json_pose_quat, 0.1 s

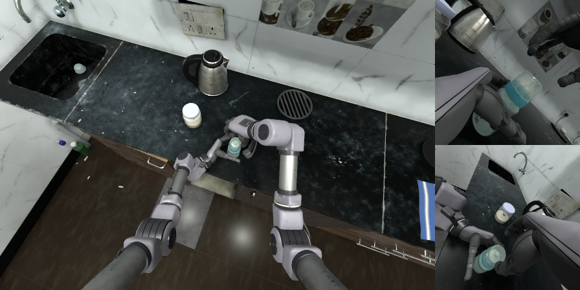R 506 -61 175, 0 0 -100, 72 70 0, 62, tips 15 12 125, 24 88 126, 5 89 125, -15 90 122, -37 90 109. L 510 -77 63, 2 -100 -5, -100 -1 -6, 96, tips 15 12 123, 26 -105 124, 5 -106 125, -16 -106 122, -40 -102 103. Base. Camera 216 2 844, 36 1 -93, 3 -100 0
{"right": {"position": [0.506, -0.061, 0.175], "rotation": [0.000, -0.389, -0.921, -0.001], "gripper": 0.062, "thumb": [0.015, 0.012, 0.125], "index": [0.024, 0.088, 0.126], "middle": [0.005, 0.089, 0.125], "ring": [-0.015, 0.090, 0.122], "little": [-0.037, 0.090, 0.109]}, "left": {"position": [0.510, -0.077, 0.063], "rotation": [0.468, 0.502, -0.524, 0.504], "gripper": 0.096, "thumb": [0.015, 0.012, 0.123], "index": [0.026, -0.105, 0.124], "middle": [0.005, -0.106, 0.125], "ring": [-0.016, -0.106, 0.122], "little": [-0.040, -0.102, 0.103]}, "base": [0.000, 0.000, 0.000]}

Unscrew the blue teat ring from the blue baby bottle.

{"right": {"position": [0.506, -0.061, 0.170], "gripper": 0.070, "thumb": [0.015, 0.004, 0.125], "index": [0.024, 0.089, 0.126], "ring": [-0.015, 0.089, 0.122]}, "left": {"position": [0.511, -0.090, 0.060], "rotation": [0.467, 0.502, -0.524, 0.505]}}
